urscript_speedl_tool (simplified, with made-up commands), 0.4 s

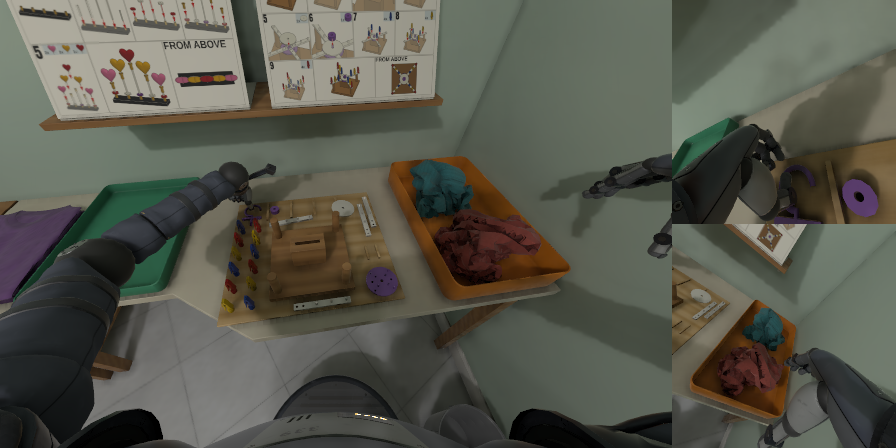R 439 251 232, 0 100 0, 0 0 100, 96, tips 15 -12 123, 21 106 124, 4 106 125, -13 107 122, -28 104 102. L -304 549 568, 0 100 0, 52 -1 -86, 8, tips 17 -30 106, 18 -64 108, 6 -43 74, -10 -40 66, -21 -39 60. Base. Head 0 49. Camera 570, 0 75 66, 100 0 0

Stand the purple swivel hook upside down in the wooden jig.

right: speedl(in_tool([0.000, 0.000, 0.000, 0.00, 0.00, 0.00]), a=5)
right: rq_move(0)
right: set_thumb([0.000, 0.000, 0.000])
right: set_index([0.000, 0.000, 0.000])
right: set_middle([0.000, 0.000, 0.000])
right: set_ring([0.000, 0.000, 0.000])
right: set_little([0.000, 0.000, 0.000])
left: speedl(in_tool([0.000, -0.001, 0.025, 0.00, 0.00, 0.00]), a=5)
left: rq_move(233)
left: set_thumb([0.000, 0.000, 0.000])
left: set_index([0.000, 0.000, 0.000])
left: set_middle([0.000, 0.000, 0.000])
left: set_ring([0.000, 0.000, 0.000])
left: set_little([0.000, 0.000, 0.000])
set_base([0.000, 0.000, 0.000])
set_head([0.00, 0.00])
